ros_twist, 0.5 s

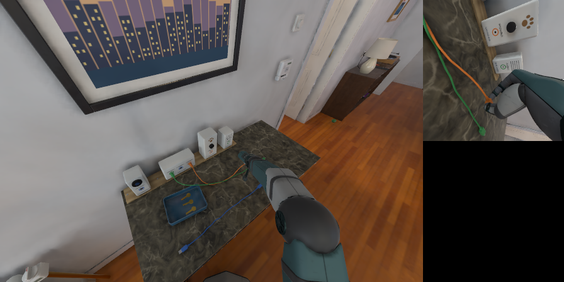R 308 695 78, 53 18 -83, -31 95 1, 2, tips 15 34 123, 16 59 125, 7 45 63. Base. Head 75 45. Camera -39 252 769, 18 68 -71, 97 -26 0

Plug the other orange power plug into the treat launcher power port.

twist: {linear: {x: -0.127, y: -0.079, z: 0.044}, angular: {x: -0.01, y: 0.00, z: 0.15}}
gripper: {position: 0.000}
thumb: {thumb_x: 0.000, thumb_y: 0.000, thumb_z: 0.000}
index: {index_x: 0.000, index_y: 0.000, index_z: 0.000}
middle: {middle_x: 0.000, middle_y: 0.000, middle_z: 0.000}
cmd_vel: {linear: {x: 0.000, y: 0.000}, angular: {z: 0.000}}
head: {pan: 0.00, tilt: 0.00}
